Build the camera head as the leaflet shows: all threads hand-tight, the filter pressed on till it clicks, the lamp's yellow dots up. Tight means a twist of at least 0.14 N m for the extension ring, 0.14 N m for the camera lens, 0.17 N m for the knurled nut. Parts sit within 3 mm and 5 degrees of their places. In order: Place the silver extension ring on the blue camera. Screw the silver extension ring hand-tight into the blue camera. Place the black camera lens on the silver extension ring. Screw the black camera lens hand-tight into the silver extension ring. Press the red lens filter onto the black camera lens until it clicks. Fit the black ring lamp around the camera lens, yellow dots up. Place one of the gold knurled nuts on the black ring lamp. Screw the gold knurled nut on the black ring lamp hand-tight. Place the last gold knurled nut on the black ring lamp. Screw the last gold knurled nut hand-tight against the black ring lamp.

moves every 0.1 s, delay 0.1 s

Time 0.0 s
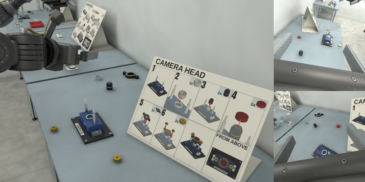C527 R462559430528530591595506469110e409576330 L417557582556519420418504443110e322572619

hold
B500500496
B500500485
B500500470
R500500497 L501499498 B500500456
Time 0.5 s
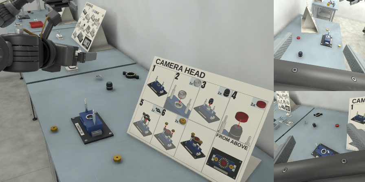C527 R461559426530530590594506466110e407576328 L420557580554519418416504446110e324572618

L502499497 B500500445
B500500435
B500500429
R499500499 L500500499 B500500426
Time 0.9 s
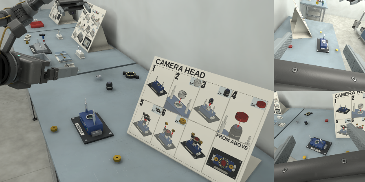C527 R453559400545530584587506451110e385576315 L440557559539519410408504461110e350572614

B500500427
B500500431
B500500438
B500500447
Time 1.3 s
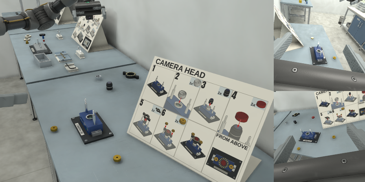C527 R437559370562530572574506433110e351576302 L458557528519519404402504482110e383572602

R501499502 L499500502 B500500458
L499500502 B500500472
L500500502 B500500488
R501500503 L500500503
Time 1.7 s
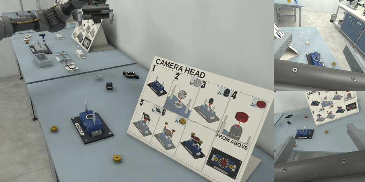C527 R427559357570530565566506426110e331576298 L465557512508519402400504493110e400572592

hold
R500500501
hold
hold
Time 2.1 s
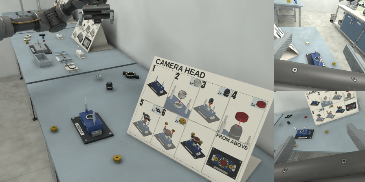C527 R427559358570530565566506425110e331576298 L465557512508519402400504492110e401572591

hold
hold
L498513512504493504460
L495527523508484508460
L492537534511478511460
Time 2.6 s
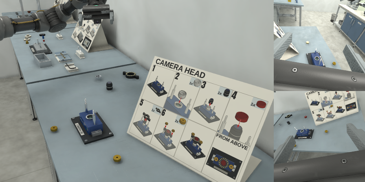C527 R427559357570530565566506426110e331576298 L465559514511521403401502489108e399572593

L490543539512475512460
L490547541512474512500
L490548541512473512500
L490547541512473511500
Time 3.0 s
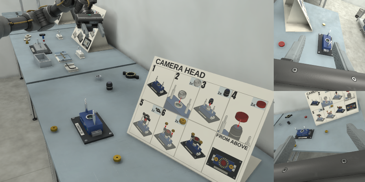C527 R427559358570530565567506426110e331576298 L461577530539541417412491454053e379574606

L489549543511472511500
L488548543510472509500
L488548542509472508500
L489548541508472507500
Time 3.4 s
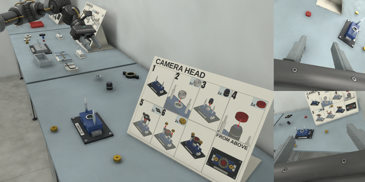C527 R427559358570530565566506426110e331576298 L456598548559560446439489421053e360565613

L489549540508472505500
L489548538508473504500
L489546534507476504500
L492539524505483503500
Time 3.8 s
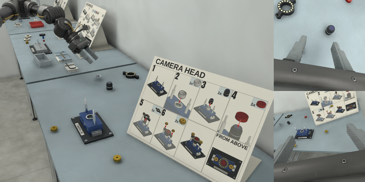C527 R427559358570530565566506426110e331576298 L452618564569569480477496403053e353559614

L496530514503490501500
L499517506
hold
L499500500
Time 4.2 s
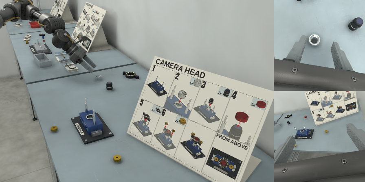C527 R427559358570530565566506426110e331576298 L450631572570572496494500400053e355561614

hold
L501501500
L509506503
L515512505500499501500
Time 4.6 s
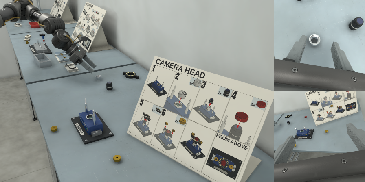C527 R427559358570530565566506426110e331576298 L449631572570572496494500400053e355561614

L515517505
L511518503500500500500
L505517502
L502515501500500500460
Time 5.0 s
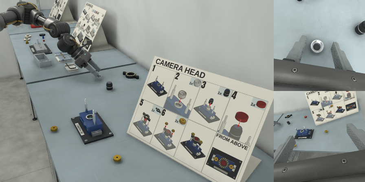C527 R427559358570530565566506426110e331576298 L455638574569572496494500400053e359568613

L501510500500500500460
L500505499500500500460
L500501500500500500460
L500500500500500500470
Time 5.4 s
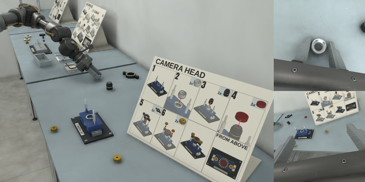C527 R427559358570530565566506426110e331576298 L456643574569572496494500400030e360570613

hold
hold
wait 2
L500485494500501500500
L501471485500503500500
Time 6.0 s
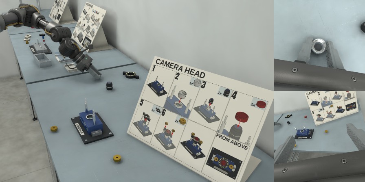C527 R427559358570530565566506426110e331576298 L456643574569572496494500400029e360570613

L502469467500508501500
L503473449500512502500
L504476439501514502500e536524488
L505478437501515502500
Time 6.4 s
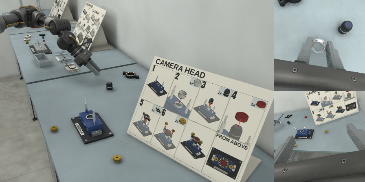C527 R427559358570530565566506426110e331576298 L456631560567573489484500401029e365573611

L505478436501516502500
L503479436500516502500
L503480436500515501500e549501472
L503481436500515501500e547485471
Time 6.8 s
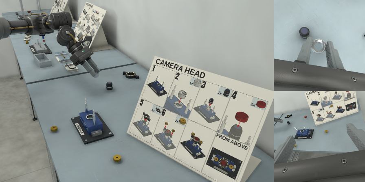C527 R427559358570530565566506425110e331576298 L458621534562575475462500408029e384581602

L504481436500516501500e544477470
L503482435499516500500e540477468
L503484436499516499500e536481467
L503485436499516499500e535488464
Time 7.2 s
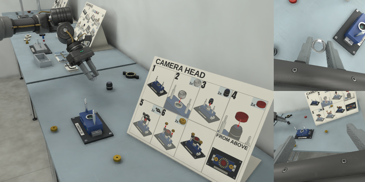C527 R427559358570530565566506425110e331576298 L460614507554575462442500418029e403574589

L503486437499515499500
L502488436498515499500
L502493439498515499500
L502501445498514499500
